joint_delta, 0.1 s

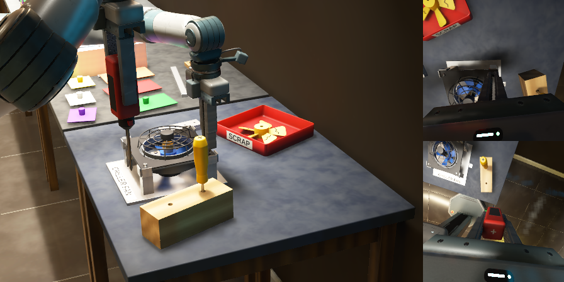R joints 151 63 -111 126 -49 102 -128, 367 -334 357, 1 0 -100, 17 -99 0, 42. L joints 88 5 -82 82 86 -97 84, 612 -78 105, 0 0 -100, 12 -99 0, 7. Torso joints 603. Base. Camera 136 -1433 777, 30 85 -42, 94 -35 -3

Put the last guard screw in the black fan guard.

R501499500499501501500490 L498500499500499501500493 B500500500
